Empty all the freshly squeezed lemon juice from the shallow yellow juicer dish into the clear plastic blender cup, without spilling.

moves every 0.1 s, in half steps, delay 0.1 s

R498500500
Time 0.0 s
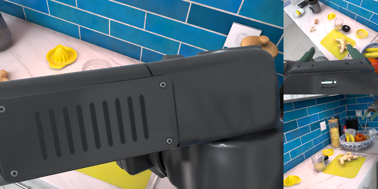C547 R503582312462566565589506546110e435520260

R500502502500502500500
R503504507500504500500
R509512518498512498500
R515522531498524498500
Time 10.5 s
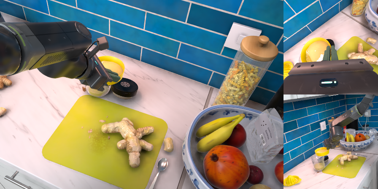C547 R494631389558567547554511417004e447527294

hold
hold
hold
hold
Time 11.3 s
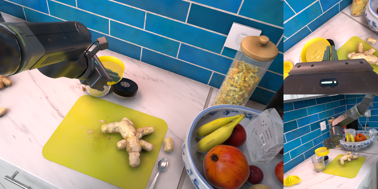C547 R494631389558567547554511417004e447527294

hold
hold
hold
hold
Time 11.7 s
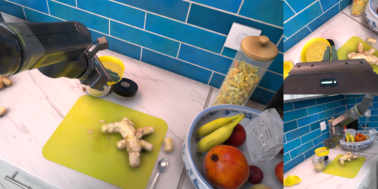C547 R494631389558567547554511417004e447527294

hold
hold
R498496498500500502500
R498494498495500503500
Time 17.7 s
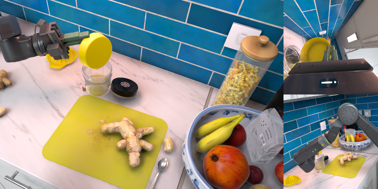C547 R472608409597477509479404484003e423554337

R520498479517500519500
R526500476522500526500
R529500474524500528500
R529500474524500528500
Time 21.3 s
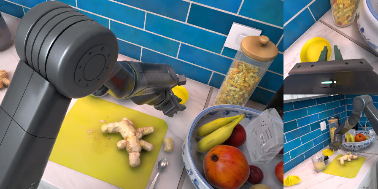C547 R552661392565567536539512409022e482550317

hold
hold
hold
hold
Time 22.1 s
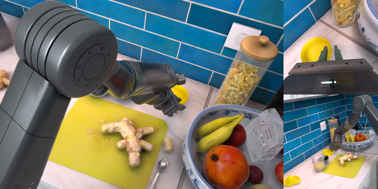C547 R552660392565567536539511409022e481550317

R494492497
R491484494500500500540
R482466489500500500540
R470452483500500500540
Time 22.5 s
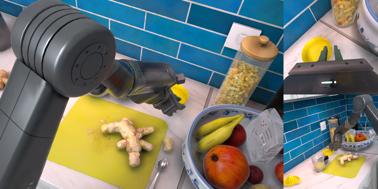C547 R550658391565567536539511409022e479547315

R461442479500500500540
R457438481500500500540
R454438482500500500540
R454440482500500500525
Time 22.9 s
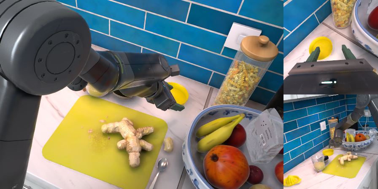C547 R542645387565567536539511409096e470538307

R458448483
R468460486
R479476492
R488486496
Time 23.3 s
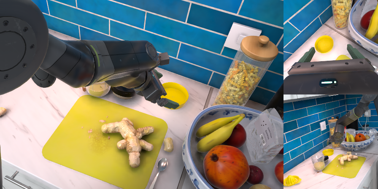C547 R534635384565567536539511409110e464533300

hold
hold
hold
hold
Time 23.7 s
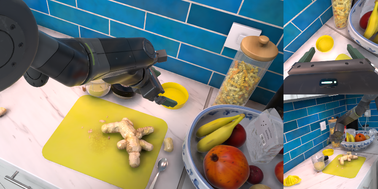C547 R533634384565567536539511409110e463532300

hold
hold
hold
hold
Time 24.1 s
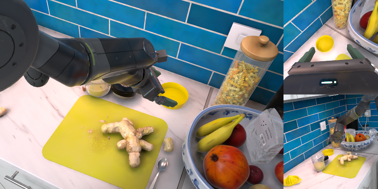C547 R533634384565567536539511409110e463532300

hold
hold
hold
hold
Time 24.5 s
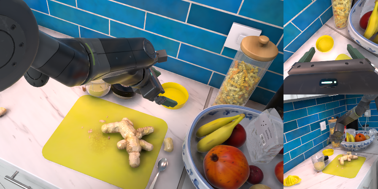C547 R533634384565567536539511409110e463532300

hold
hold
hold
hold
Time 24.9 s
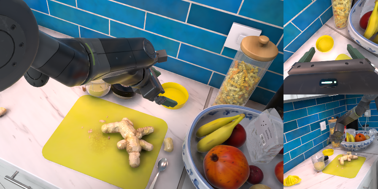C547 R533634384565567536539511409110e463532300

done
